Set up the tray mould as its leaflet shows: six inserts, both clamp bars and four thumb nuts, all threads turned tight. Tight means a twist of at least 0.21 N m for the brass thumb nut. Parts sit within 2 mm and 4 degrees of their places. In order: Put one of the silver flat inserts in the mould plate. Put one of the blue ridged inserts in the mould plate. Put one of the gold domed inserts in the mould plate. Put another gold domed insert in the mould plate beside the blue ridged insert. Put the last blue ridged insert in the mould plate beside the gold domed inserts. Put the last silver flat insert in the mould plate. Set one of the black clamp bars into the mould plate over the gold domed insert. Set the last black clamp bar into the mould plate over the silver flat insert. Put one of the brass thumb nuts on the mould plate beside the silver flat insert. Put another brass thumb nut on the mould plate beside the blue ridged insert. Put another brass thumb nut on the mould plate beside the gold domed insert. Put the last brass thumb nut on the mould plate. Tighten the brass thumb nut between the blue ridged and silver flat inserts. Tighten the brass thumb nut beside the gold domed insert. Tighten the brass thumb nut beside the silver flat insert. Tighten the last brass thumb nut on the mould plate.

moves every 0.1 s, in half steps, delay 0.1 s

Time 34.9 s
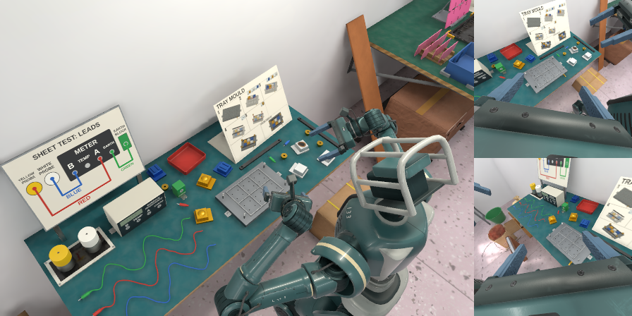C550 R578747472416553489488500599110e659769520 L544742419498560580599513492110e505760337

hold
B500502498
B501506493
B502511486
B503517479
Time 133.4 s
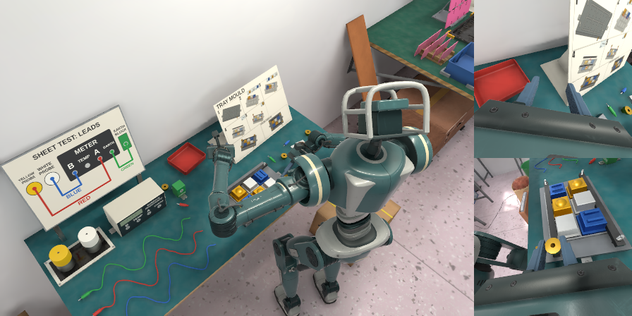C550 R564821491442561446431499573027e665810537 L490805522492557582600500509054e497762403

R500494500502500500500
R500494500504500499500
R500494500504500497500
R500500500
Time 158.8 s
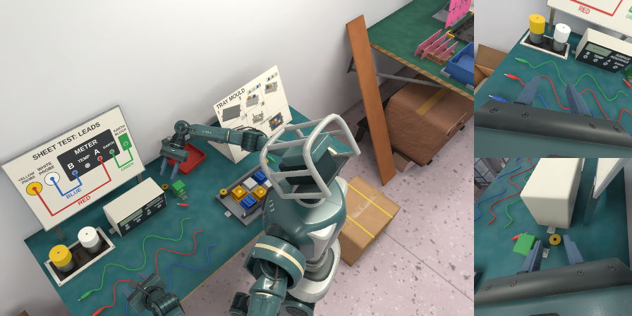C550 R437821490470563428408500538041e526786512 L422805369437557553565500576054e510762288

R493512485500500502505
R489528472
R488540466
R489542473500502500500
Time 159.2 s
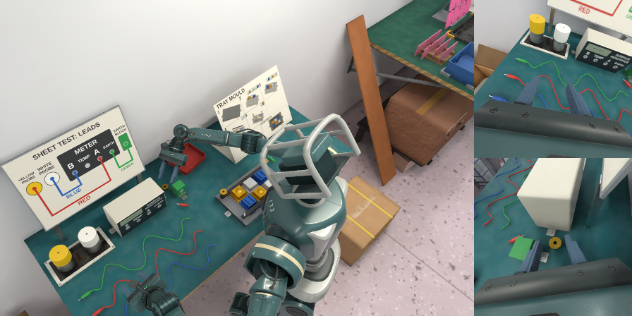C550 R435825486470563428408500538046e525787510 L422805369437557553565500576054e510762288

R492540479
R494532487
R497518492
hold
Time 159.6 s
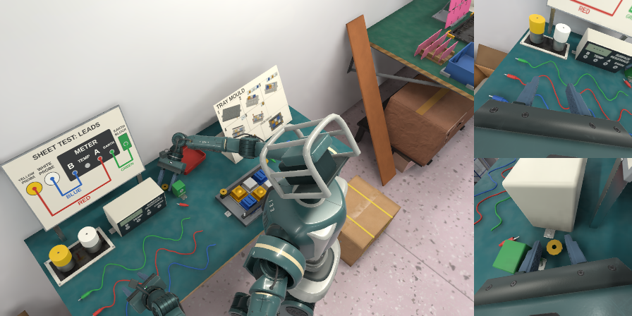C550 R433833482469563428408500539045e523789506 L422805369437557553565500576054e510762288

R500502500
hold
hold
R500500498500500500460
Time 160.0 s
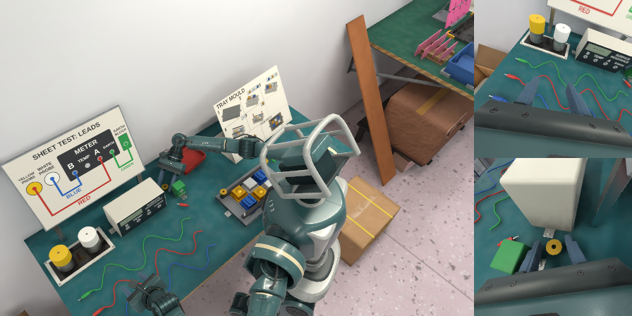C550 R433833482469563428408500539046e523789505 L422805369437557553565500576054e510762288

R500500500500500500460
R500500500500500500460
R500500500500500500467
hold
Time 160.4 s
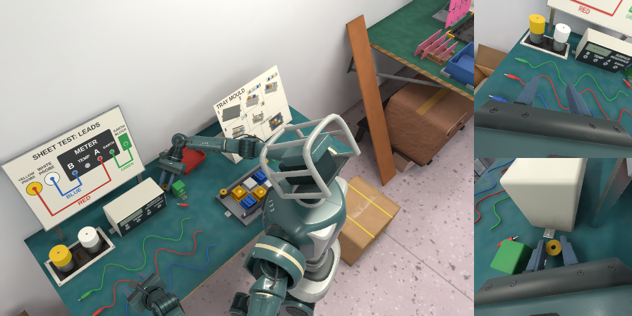C550 R433833482469563428408500539028e523789505 L422805369437557553565500576054e510762288

hold
R500496500
R500478500
R500456500
R500432500
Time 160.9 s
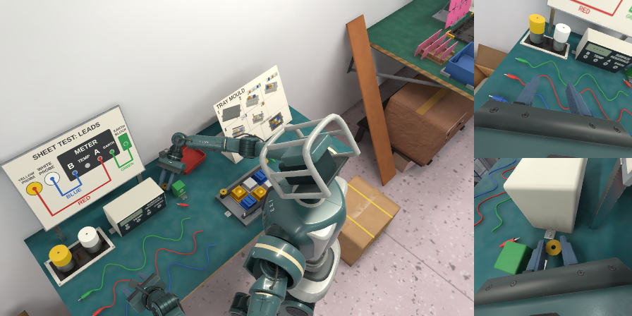C550 R433830482469563428408500539028e523789506 L422805369437557553565500576054e510762288

R502418498500502500500
R507410493500504500500
R514412487498506500500
R526416475498512500500
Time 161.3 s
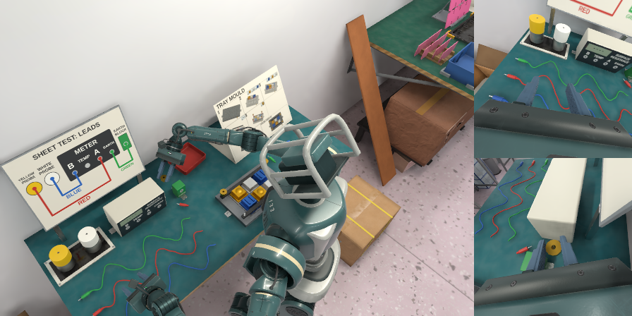C550 R434813481468563430409500541028e526786512 L422805369437557553565500576054e510762288

R540426464498518500500
R555448454498524500500
R562466448498528500500
R556482451498522500500
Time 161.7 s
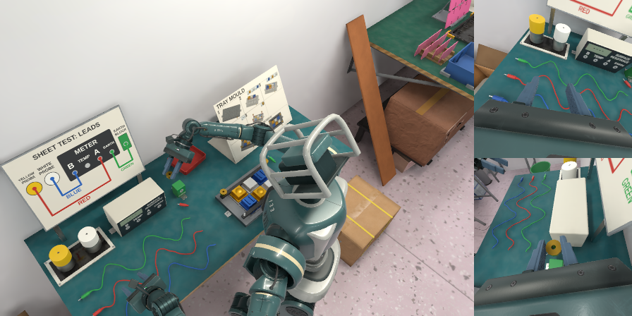C550 R444799474457563435416499554028e535787521 L422805369437557553565500576054e510762288

R540490464498516500500
R521496480
hold
hold
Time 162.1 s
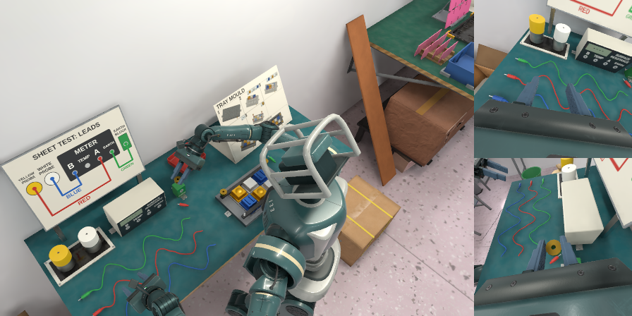C550 R451797468451563440422499563028e543789526 L422805369437557553565500576054e510762288

hold
R500500500 B499500500
B493502492
B480504479
B466507463
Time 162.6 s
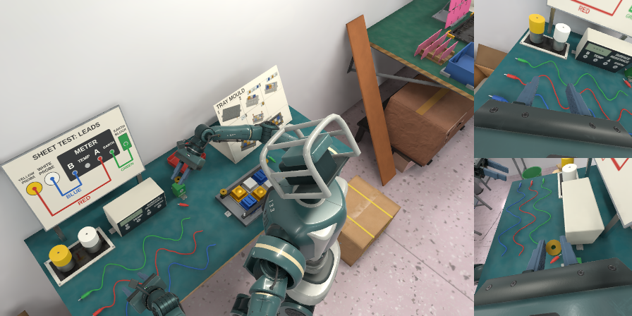C550 R452798468451563440422500563028e545789525 L422806369438557554565500576054e510762288

B453510450
B445513440
B441514435
B441514435
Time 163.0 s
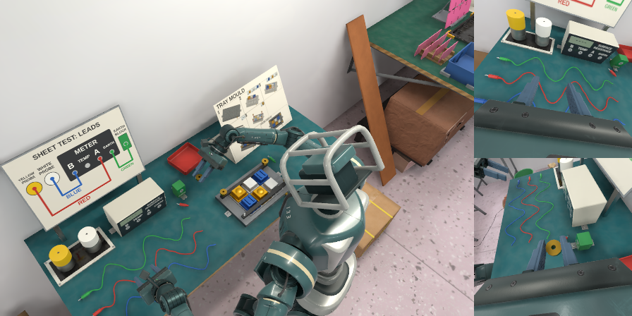C550 R475798472443563447432500573028e575789516 L433805378446557562575500566054e509762285

B445513439
B451511446
B462508457
B475505472
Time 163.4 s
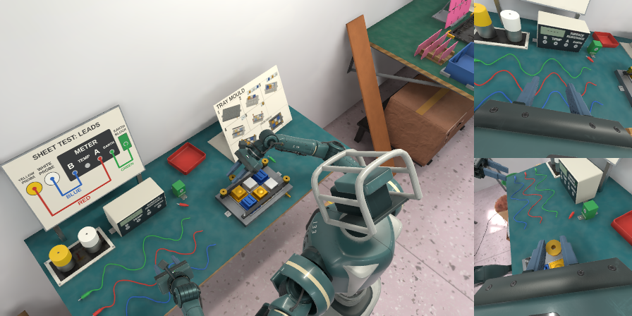C550 R507797472434563458446499584028e613789497 L448805387458557570586500551054e506762282

B489502488
hold
hold
hold
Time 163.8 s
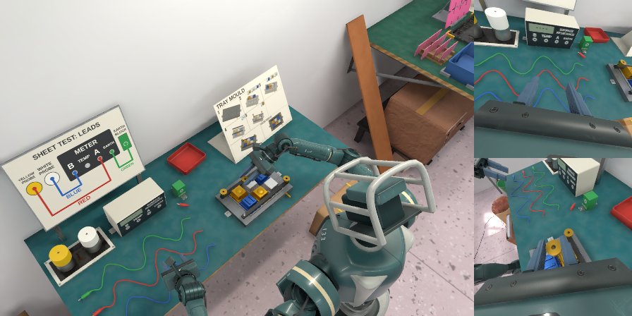C550 R516798471432563462451499587028e624789491 L453805389461557573588500547054e505762282

hold
hold
hold
R509498484500506500500
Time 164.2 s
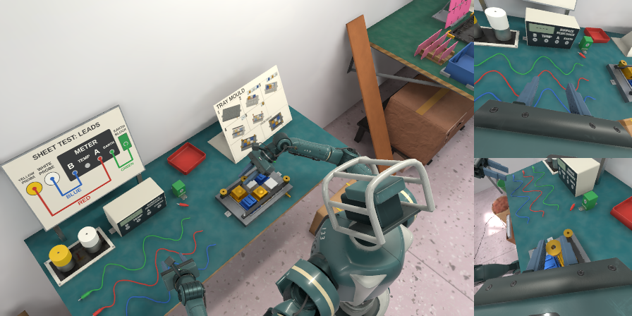C550 R516798471432563462450500587028e623789491 L453805390461557572588500547054e505762282

R522496466500514500500
R535496447500522500500
R542498438498526500500
R542512438498526500500
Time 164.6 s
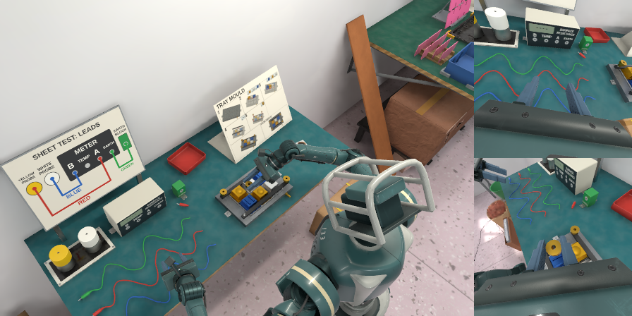C550 R521797463428563471462499592028e628790491 L453805390461557573588500547054e505762282

R537526445498522500500
R527540459498516500500
R517550473500510498500
R510554486500506498500
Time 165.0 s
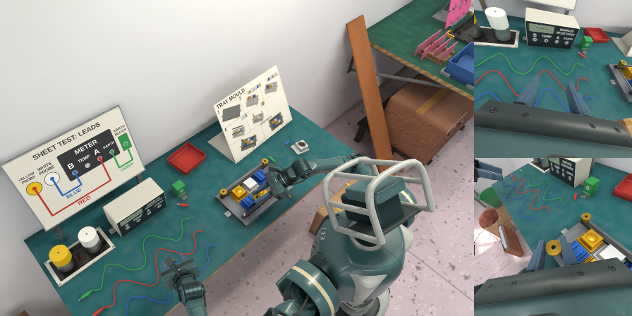C550 R528804453424563481476500597028e634794490 L453805389461557573588500547054e505762282

R505552493
R502548498
R500538500
R500522500
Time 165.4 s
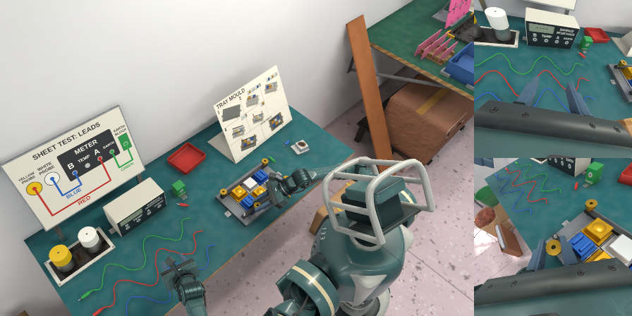C550 R528814451424563482478500597028e637800487 L453805389461557573588500547054e505762282

R500508502
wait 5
R500498500
hold
hold
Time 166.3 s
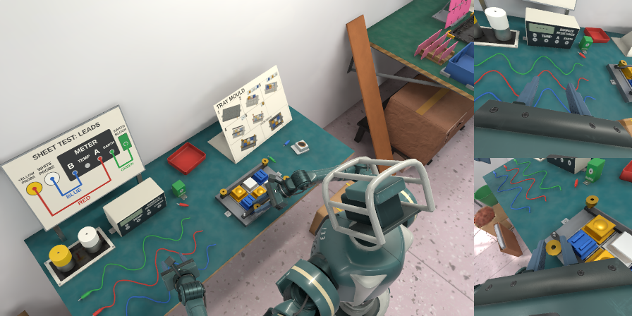C550 R528816452425563483478500597028e638801486 L453805389461557573588500547054e505762282

hold
R485502497
R471506495
R460508493
R458506491
